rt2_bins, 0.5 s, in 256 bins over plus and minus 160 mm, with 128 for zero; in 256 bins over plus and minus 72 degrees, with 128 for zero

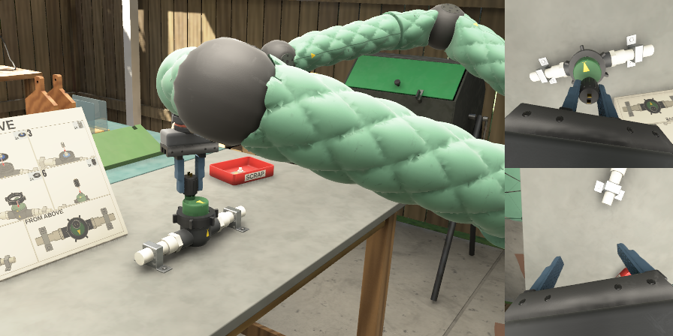R 766 43 168, 0 0 -100, 85 53 0, 100. L 797 299 130, 0 0 -100, 42 91 0, 30. Camera 38 1082 511, 58 -76 -30, -79 -61 3

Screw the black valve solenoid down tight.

0 128 128 128 128 128 128 22 128 128 128 128 128 128 151
